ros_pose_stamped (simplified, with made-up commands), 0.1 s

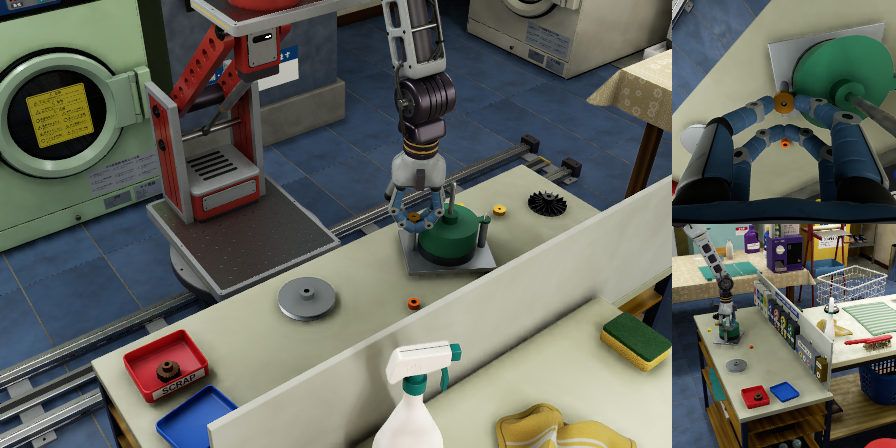R 759 -41 96, 0 0 -100, 60 80 0, 18, tips 18 -17 146, 18 18 146, -18 5 142, -18 -5 142. Base. Camera 1548 -766 911, -65 45 -61, 57 82 0
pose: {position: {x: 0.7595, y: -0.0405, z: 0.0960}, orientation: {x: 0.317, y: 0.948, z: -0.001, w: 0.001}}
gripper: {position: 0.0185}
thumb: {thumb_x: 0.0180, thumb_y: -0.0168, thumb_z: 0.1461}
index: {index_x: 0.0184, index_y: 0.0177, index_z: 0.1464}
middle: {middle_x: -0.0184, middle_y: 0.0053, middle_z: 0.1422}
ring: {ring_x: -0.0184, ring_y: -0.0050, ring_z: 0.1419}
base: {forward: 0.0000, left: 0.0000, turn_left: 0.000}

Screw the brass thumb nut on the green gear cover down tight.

pose: {position: {x: 0.7542, y: -0.0453, z: 0.0959}, orientation: {x: 0.500, y: 0.866, z: -0.001, w: 0.001}}
gripper: {position: 0.0034}
thumb: {thumb_x: 0.0182, thumb_y: 0.0049, thumb_z: 0.1361}
index: {index_x: 0.0184, index_y: -0.0148, index_z: 0.1294}
middle: {middle_x: -0.0184, middle_y: -0.0135, middle_z: 0.1319}
ring: {ring_x: -0.0184, ring_y: 0.0128, ring_z: 0.1318}
